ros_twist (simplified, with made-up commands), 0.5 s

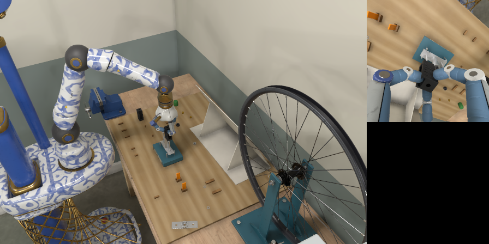R 461 -128 193, -1 4 -100, -2 100 4, 22, tips 0 -16 130, 18 8 132, -19 9 132. Base. Camera 127 -1099 1140, 29 69 -66, 90 -42 -4

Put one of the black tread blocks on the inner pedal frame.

twist: {linear: {x: 0.001, y: -0.001, z: -0.012}, angular: {x: 0.00, y: 0.00, z: 0.00}}
gripper: {position: 0.007}
thumb: {thumb_x: 0.000, thumb_y: 0.000, thumb_z: 0.000}
index: {index_x: 0.000, index_y: 0.000, index_z: 0.000}
middle: {middle_x: 0.000, middle_y: 0.000, middle_z: 0.000}
cmd_vel: {linear: {x: 0.000, y: 0.000}, angular: {z: 0.000}}
